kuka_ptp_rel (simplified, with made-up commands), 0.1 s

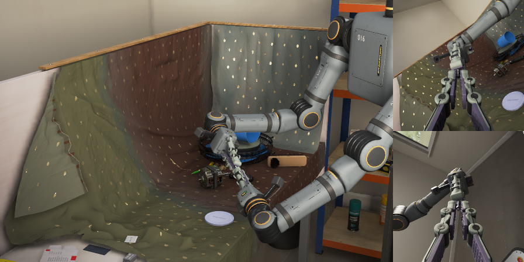R joints 15 9 79 85 -89 160, 519 -60 282, 7 97 -24, 40 -25 -88, 8. L joints 34 0 29 101 -99 -160, 522 -9 269, -6 -97 24, -73 -12 -67, 6. Torso joints 851. Camera 1111 1415 906, -29 -90 -31, -95 31 -1

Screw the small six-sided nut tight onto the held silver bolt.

R: PTP_REL {A1 -0.02, A2 0.01, A3 0.16, A4 0.00, A5 -0.01, A6 0.13}
R: GRIP(20.9)
L: PTP_REL {A1 -1.17, A2 -0.02, A3 2.06, A4 0.21, A5 0.50, A6 0.56}
L: GRIP(0.0)
